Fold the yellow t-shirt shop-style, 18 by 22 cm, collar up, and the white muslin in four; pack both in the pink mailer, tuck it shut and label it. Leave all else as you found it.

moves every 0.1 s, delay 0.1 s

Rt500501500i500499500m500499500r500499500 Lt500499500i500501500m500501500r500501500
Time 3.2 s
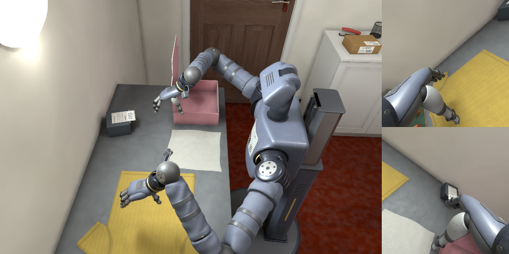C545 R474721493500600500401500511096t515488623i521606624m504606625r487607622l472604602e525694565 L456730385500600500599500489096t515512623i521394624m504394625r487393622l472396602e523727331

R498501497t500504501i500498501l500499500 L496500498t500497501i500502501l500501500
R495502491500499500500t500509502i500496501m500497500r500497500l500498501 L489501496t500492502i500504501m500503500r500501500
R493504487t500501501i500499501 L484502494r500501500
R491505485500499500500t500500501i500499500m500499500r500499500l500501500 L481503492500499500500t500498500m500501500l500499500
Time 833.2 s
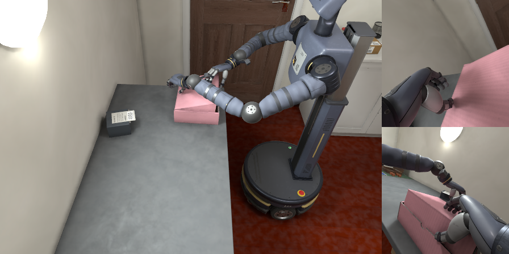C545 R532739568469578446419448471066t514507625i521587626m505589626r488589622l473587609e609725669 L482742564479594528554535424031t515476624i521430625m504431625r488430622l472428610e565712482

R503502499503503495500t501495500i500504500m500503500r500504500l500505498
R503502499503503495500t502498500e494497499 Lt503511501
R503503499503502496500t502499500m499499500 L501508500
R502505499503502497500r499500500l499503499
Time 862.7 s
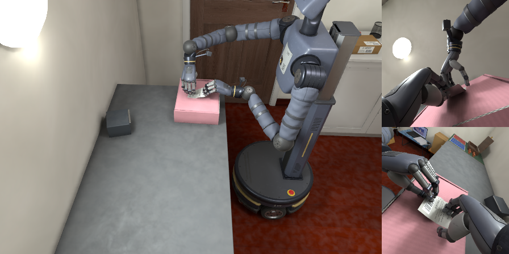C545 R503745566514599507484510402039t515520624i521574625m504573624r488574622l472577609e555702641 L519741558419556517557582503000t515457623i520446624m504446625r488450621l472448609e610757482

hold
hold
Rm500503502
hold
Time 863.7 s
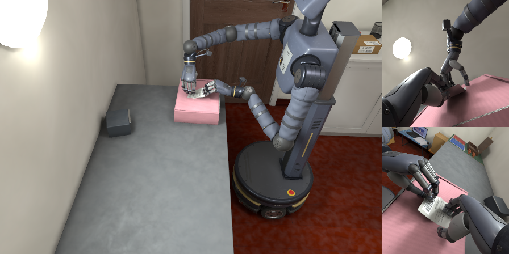C545 R503744566513599507484509402038t515520624i521574625m504573625r487575622l472577609e555702641 L519741558419556517557582503000t515457623i520446624m505446625r488450621l472448609e609757482

R500506501m500506502 Lt500502500i500498500m500498500r500498500l500498500
hold
Li500499500
Lt500503500i500499500m500497500r500497500l500497500
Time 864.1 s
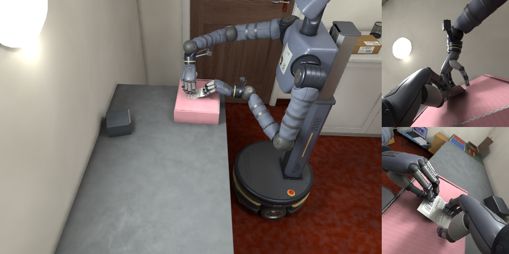C545 R503744566513599507484509402039t515520624i521574625m504573625r487575622l472577609e555702641 L519741558419556517557582503000t515459623i520445624m505444625r488448621l472447609e610757482

Rm500507503 L500499500t500503500
L501499500t500504500i500498500m500497500r500497500l500497500
L504499499t501506500i500496501m500496500r500492500l500494500
L507499498t501507500i500495501m500496500r500492500l499491500
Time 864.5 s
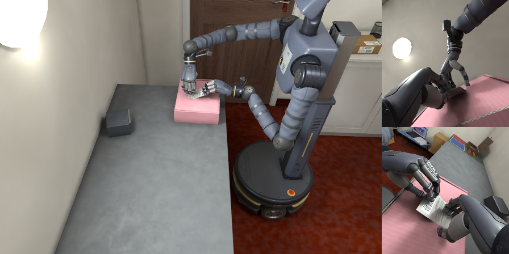C545 R503744566514599507484509402039t515520624i521574625m504573625r487575622l472577609e555702641 L519740558419556517557582503006t514464624i520443624m505441625r488445621l472444609e610758482

Rm499508503 L511497497t501506500i500495501r500493500l500493500
R500505502 L514497497t500505500m500498500r500496501l501495500
Rm498508502 L514496495500500499500i501498500
L513496493i501498500m500499500l500498500
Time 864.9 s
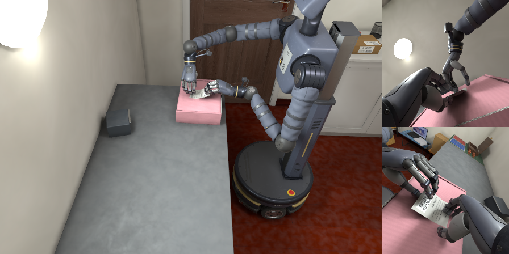C545 R504744566514599507484509402039t515520624i521574625m505574625r487575622l472577609e555702641 L523740557419556517557582503020t515472624i520438625m504437625r488437621l472435609e612758480

Rm498507502 L511495491499501498500
R499505501m498506502 L507495490498501498500m500498500r500499500l500499500e501497487
Rm499505502 L502495488i500499500l500499500e497496487
Rm499505502 L499494487499501498500i500499500r500498500l500499500
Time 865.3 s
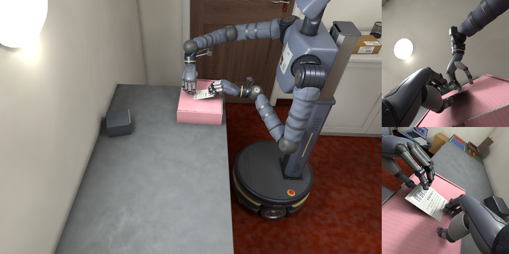C545 R504744566514599507484509402040t515520624i521574625m504576625r487575622l472577609e555702641 L528738553420558517559581501023t515474624i521436625m504436625r487436622l472433609e615757476

R499505501 L497493487499501498500l500499500
Rm499504502 L496493487498500498500i500498500m500499500l500498500
L496493487498500498500
L496493486499501498500t500501500m500498500r500499500l500498500
